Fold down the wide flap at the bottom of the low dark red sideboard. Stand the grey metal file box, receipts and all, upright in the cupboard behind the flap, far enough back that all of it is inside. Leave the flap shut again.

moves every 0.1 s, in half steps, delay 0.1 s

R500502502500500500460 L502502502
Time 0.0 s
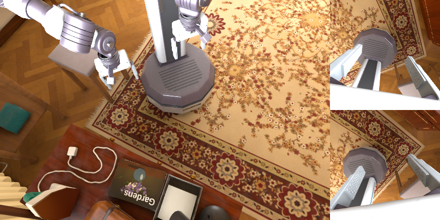C567 R443663348500600500406500465104e390570364 L510652371500600500406500466104e540614436

R503500492494502499460 L516502505
R506500476488502501460 L537502511
R512498457478504502460 L561502519
R517496441468506503460 L578502525
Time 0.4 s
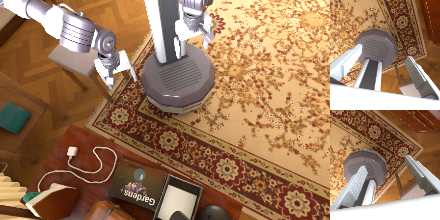C567 R443663345500600495406498466086e390570364 L514651372500600500406500466104e541615438

R518492431462510503460 L588502527
R518488425460512503500 L592502528
R520482425462512501500 L590502528
R522478426462512501500 L590502528
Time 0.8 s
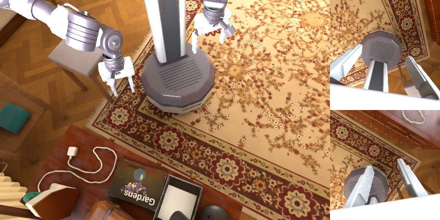C567 R446661331497596472404489474050e391572365 L530652377500600500406500466104e546616446

R524470428462514501500 L590502528
R528464428462514499500 L592502528
R532454430462516499500 L592502528
R532444432462518497500 L592500526
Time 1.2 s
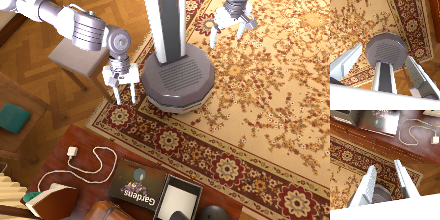C567 R451655317493586450402485486042e393575365 L548652382499600500406500466104e548616453

R536432435464522495500 L590502528
R537422437466524493500 L590502528
R545412442469524491500 L590502528
R545406446471526490500 L592502526
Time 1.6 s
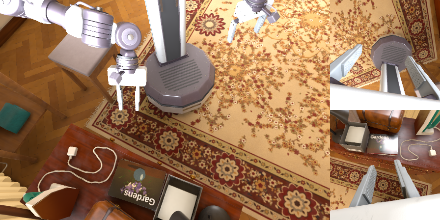C567 R457644306488575435401486502042e397577362 L563651386499600500406500466104e549615457

R544404450473526490500 L590502526
R542406453475526490500 L588502525
R538416459477522492500e556520475 L580502525
R529436468482516495500 L567502520
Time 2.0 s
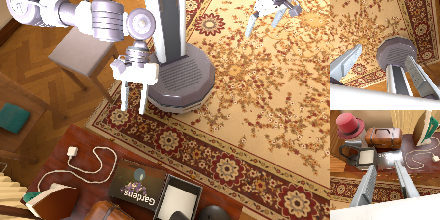C567 R465625295481563425402495521042e406583360 L580651391499600500406500466104e551615456

R518462481488510497500 L543502514
R509482493 L519502508
hold
hold
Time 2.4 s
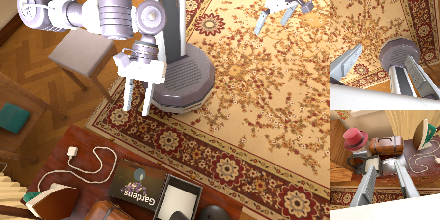C567 R470616291476558422404500529042e413585356 L590652394500600500406500466104e552615455

hold
R500502500
hold
L502504502
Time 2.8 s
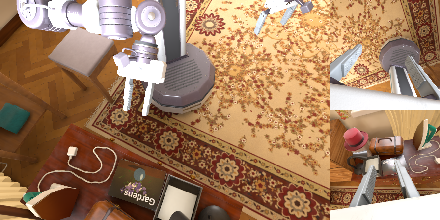C567 R470616291476557422404500529042e413584356 L590651394500600500406500466104e553615455

hold
hold
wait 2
R500508502 L500508502
R500516502e502514500 L500516502e500514496
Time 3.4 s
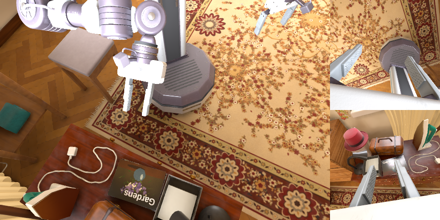C567 R470616291476557422404500529042e413584356 L590652394500600500406500466104e553615455

R500526502e502528500 L500526502e501526494
R502536502e502542502 L500536502e502540494
R502544502e502546502 L500544500e504544496
R500552502e502546500 L500552500e502546498
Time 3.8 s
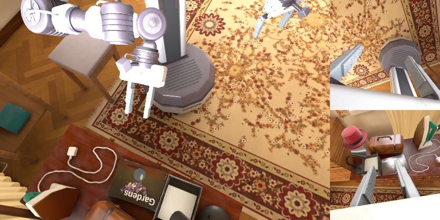C567 R470621291476558422404500529042e413588356 L590657394500600500406500466104e552619455

R500556502e502544498 L500558502e500546498
R500556502e502544498 L500556502e500546498
R500550502e502546500 L500550502e502546498
R500548502e502548502 L502546500e504546496
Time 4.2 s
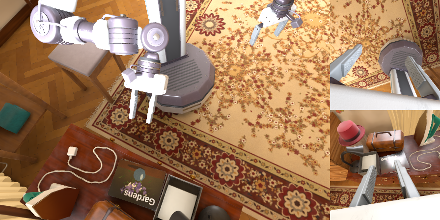C567 R470630291476557422404500529042e413596355 L590666394500600500406500466104e552628455

R500548502e502548500 L502548502e504546496
R502546502e502548502 L500546502e504546496
R502548502e502548500 L500548502e502546498
R500546502e502550502 L500546502e502546496
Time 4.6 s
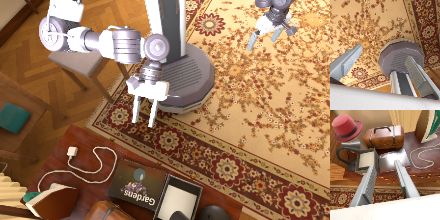C567 R470640291476557422404500529042e413605355 L590676394500600500406500466104e552637455

R500548502e502548502 L500550502e502546496
R500546502e502548502 L500548500e504546496
R502546502e502548500 L500546500e504546496
R500548500e502548500 L502546500e504546496
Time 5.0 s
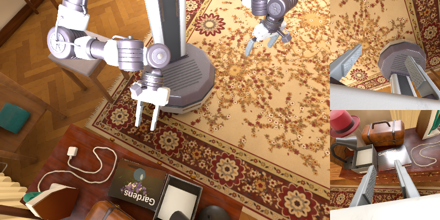C567 R469649291476557422404500529042e413614355 L590685394500600500406500466104e552646455

R500548500e502550502 L500548502e502546498
R500546502e502550502 L500546502e502546498
R500546502e502550502 L500546502e502546498
R500544502e502548502 L500544502e504546496
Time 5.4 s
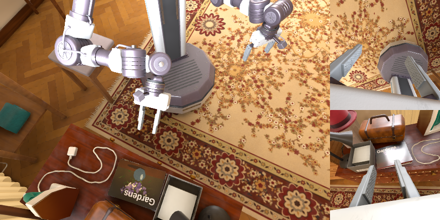C567 R469658291476557422404500529042e413623355 L590694394500600500406500466104e552655455

R500546502e502548500 L500546502e504546496
R502546502e502548502 L500546500e504546496
R502550502e502548500 L500550500e502546498
R502548500e502548500 L500548500e504546496
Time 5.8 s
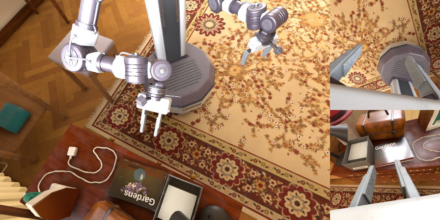C567 R469665291476557422404500529042e413631355 L590701394500600500406500466104e552663455

R500548502e502548500 L500550502e502546498
R500544502e502548502 L502546502e504546498
R500546502e502548502 L500546502e502546498
R500546500e502550502 L500544502e504546496
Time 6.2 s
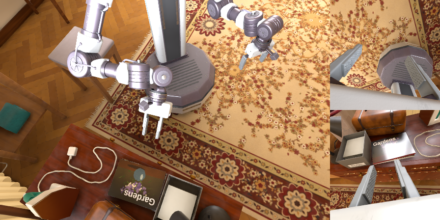C567 R470675291476557422404500529042e413640355 L590711394500600500406500466104e552672455

R500542500e502552504 L500542500e504548496
R500532502e501552506 L500534500e506544495
R500522502e501538506 L500522500e506530495
R500512502e502518502 L500512502
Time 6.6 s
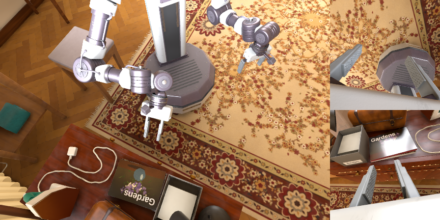C567 R470683291476558422404500529042e413650356 L590718394500600500406500466104e552681455

Re502502500
hold
hold
hold
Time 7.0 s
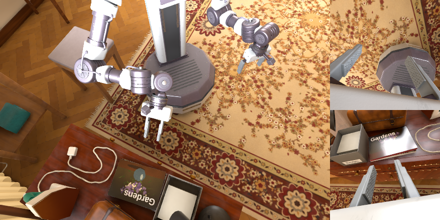C567 R469683291476557422404500529042e413651356 L590719394500600500406500466104e552683455

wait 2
R502508502e502510500 L500510502e502508496
R502518502e502520500 L500518502e502518496
R500528500e502530502 L500528502e504528496
R500536500e502538502 L500536500e504536496
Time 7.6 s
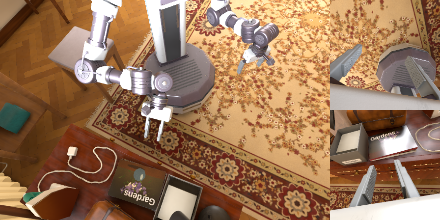C567 R470685291476557422404500529042e413653356 L590721394500600500406500466104e552684455

R500546500e502544500 L502546500e502542498
R500556502e502544498 L502556500e500546498
R500560502e500544496 L500560500e500546500
R500556502e500546498 L500556502e500546500
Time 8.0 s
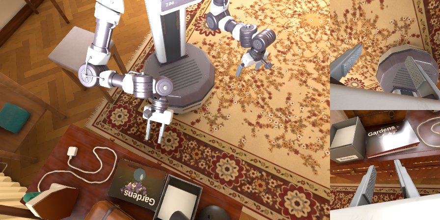C567 R470693291476557422404500529042e413660356 L590729394500600500406500466104e552691455

R500550502e502548500 L500550502e502546498
R500546500e502548502 L500546502e502546498
R500548502e502548502 L500548500e502546498
R502546500e502548502 L500546500e504546498
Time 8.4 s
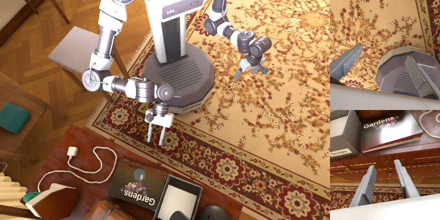C567 R469702291476557422404500529042e413668355 L590738394500600500406500466104e552700455

R502544502e502550502 L500544500e504546496
R502546500e502550502 L500546500e504546498
R500548502e502550502 L500548500e502546498
R500550500e500546500 L500550502e502546498
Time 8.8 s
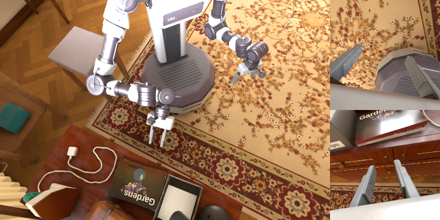C567 R470711291476557422404500529042e413677355 L590747394500600500406500466104e552709455

R500548502e500548502 L500548502e502546498
R500546500e502550502 L500546502e502546498
R500546502e502550502 L500548500e502546496
R500550502e502548500 L502550500e502548498
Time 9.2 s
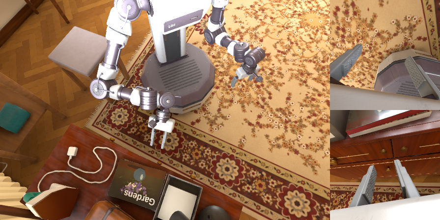C567 R470719291476557422404500529042e413686355 L590755394500600500406500466104e552718455

R500548502e500550502 L500550500e504548498
R500548500e502550502 L500548500e504548498
R500548500e502552502 L500548500e502548498
R500552500e502550500 L500550502e502548498
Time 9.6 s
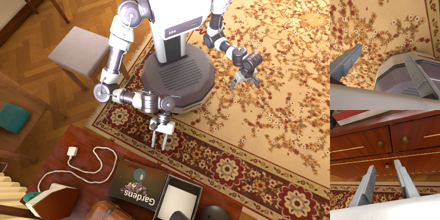C567 R469729291476557422404500529042e413695355 L590765394500600500406500466104e552727455

R500548500e502550502 L500548500e502548498
R500546502e502550502 L500548500e502546498
R500546502e502548502 L502548500e502546498
R502548502e502548500 L500548502e502546498
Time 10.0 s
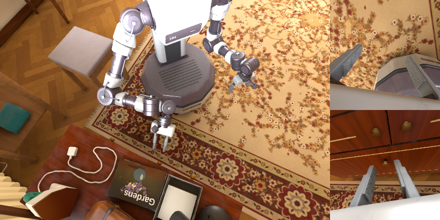C567 R469738291476557422404500529042e413704355 L590774394500600500406500466104e552736455

R500548500e502548500 L500548502e502546498
R500544500e502550502 L500544500e504546498
R500538500e501552506 L500538500e506546497
R502528502e501548506 L500528500e506540495
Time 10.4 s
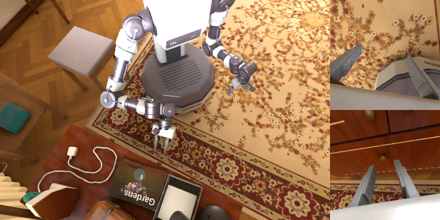C567 R469747291476557422404500529042e413713355 L590783394500600500406500466104e552745455

R500518502e502530504 L500518500e504524496
Re502512502
hold
hold
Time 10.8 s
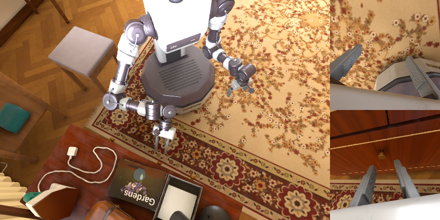C567 R470750291476557422404500529042e413719356 L590786394500600500406500466104e552750455

R500518480
R497530460
R495542443
R493544443
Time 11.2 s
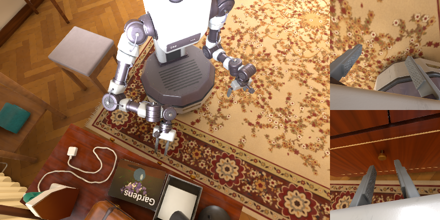C567 R469753287476557422404500529042e413717353 L590786394500600500406500466104e552750455

R490538451
R489530463
R492518479
hold
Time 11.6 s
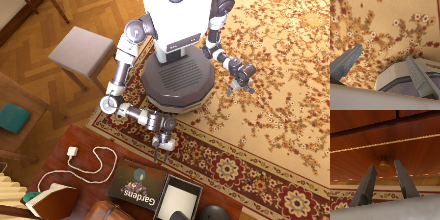C567 R468759279476557422404499529042e415708346 L590787394500600500406500466104e552750455

hold
R500504502500500500460
R500502500500500500460
R500502500500500500460
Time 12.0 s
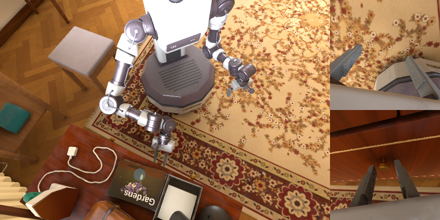C567 R467761277476557422404500529040e415707345 L590787394500600500406500466104e552750455

hold
hold
hold
hold
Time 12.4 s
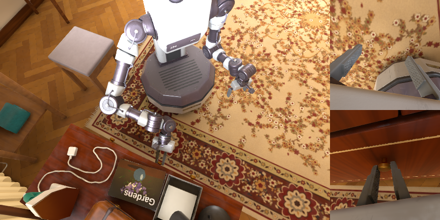C567 R467761276476558422404500529025e415707345 L590787394500600500406500466104e552750455

hold
R500502504498500500500
R505504514494500501500
R512506529490500503500
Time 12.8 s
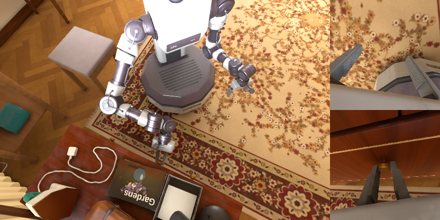C567 R467761276476557422404500529025e415707345 L590787394500600500406500466104e552750455

R520512548484500505500
R527518562479500506500
R529522567475500506500
R527526562477500506500
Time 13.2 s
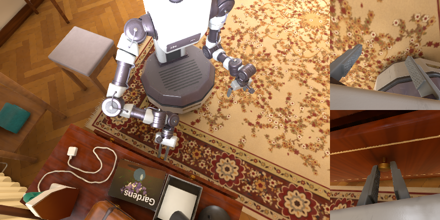C567 R471762284474548416404500529025e420704340 L590787394500600500406500466104e552750455

R524526554486500503500
R520524546494500501517
R517510542502496498500
R516496546506492497500
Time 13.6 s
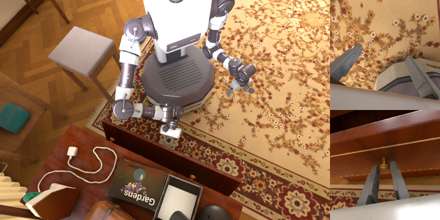C567 R476766295473538411404500529026e430707339 L590787394500600500406500466104e552750455

R520480550510486497500
R524472554514484497500e464508519
R528476549514484497500e472512518
R533486541510486497500
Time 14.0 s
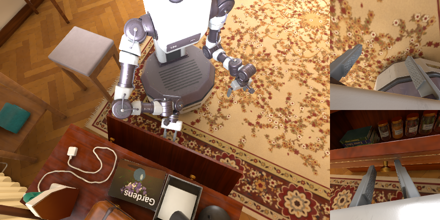C567 R480764305481544412402500521042e426709341 L590787394500600500406500466104e552750455

R545508532508490499500
R562524529506492501480
R578544531508494501500
R586554531506494501500
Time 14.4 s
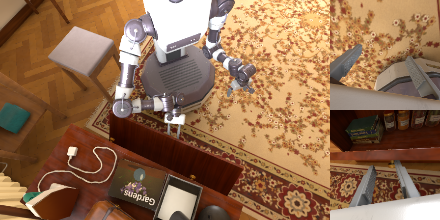C567 R486764311487551415401501515042e428713343 L590787394500600500406500466104e552750455

R584564531508496499500
R582568529508496499500
R576572526510498499500
R574578526510500499500
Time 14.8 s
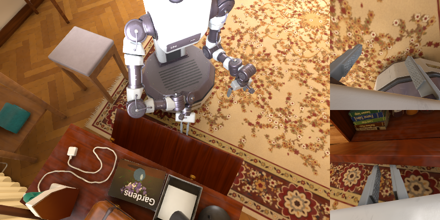C567 R504776318490556418401500512022e443721346 L590787394500600500406500466104e552750455

R568584522512502499500
R565586516510502499500
R561588511510504499500
R556588507510506497500
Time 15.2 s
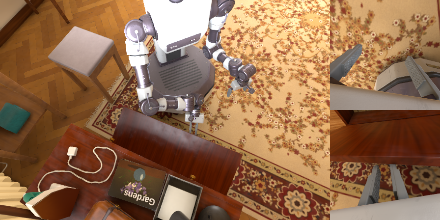C567 R517793323489562422401500514022e459726351 L590787394500600500406500466104e552750455

R546580500510506497500
R537566495508506499500
R529554492506504499500
R523546490504504498500
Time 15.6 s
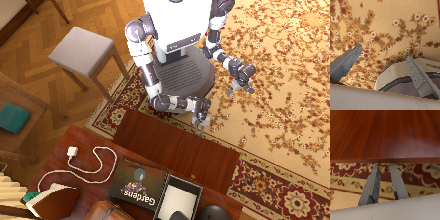C567 R526809325486568428402500519023e472729358 L590787394500600500406500466104e552750455

R519540488504504498500
R519534488504504500500
R513522491
hold
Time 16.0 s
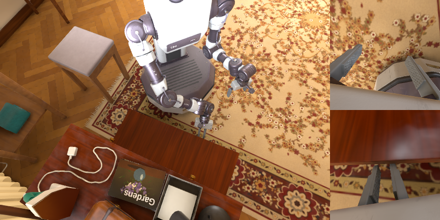C567 R530817323484570430403500523022e481730363 L590787394500600500406500466104e552750455

hold
hold
hold
hold
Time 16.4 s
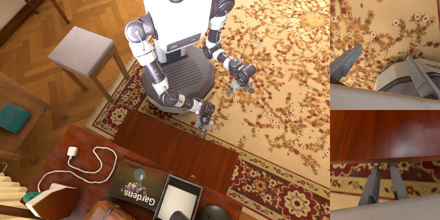C567 R530818323484570431403500523022e482730364 L590787394500600500406500466104e552750455

hold
R500504502
R500506502
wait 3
R504484518
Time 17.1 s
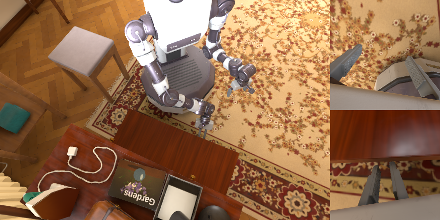C567 R530819324484570431403500523022e482731364 L590787394500600500406500466104e552750455

R509464537
R512450547500498500500
R509446539500494500500
R504442518498490500500
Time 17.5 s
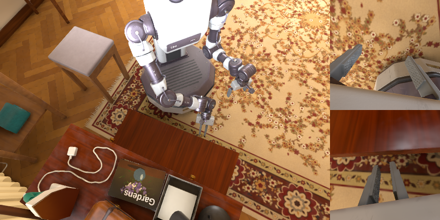C567 R532812330485571431402500522022e479731363 L590787394500600500406500466104e552750455

R501438494496484500500
R495428465496474500500
R490414447496466500500
R487404435496460498500
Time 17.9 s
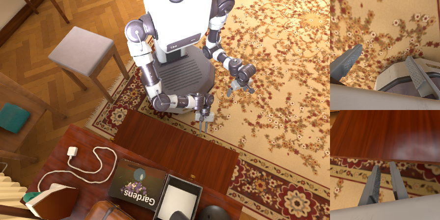C567 R532799328494570428400500508022e471729357 L590787394500600500406500466104e552750455

R488398431494458498500e422436425
R486398429494458499500e424428429
R488396429494458499500e423416431
R486398431496458500500e421402435
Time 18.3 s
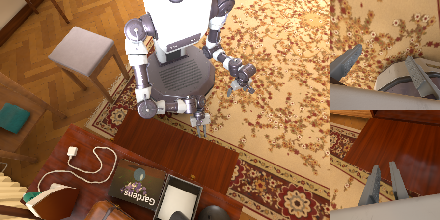C567 R529779315515567427402501481022e456718343 L590787394500600500406500466104e552750455

R486398433496458500500e423386437
R483398434496458500500e422378447
R483400436498460500500e417384461
R479400438498460500500e413396481
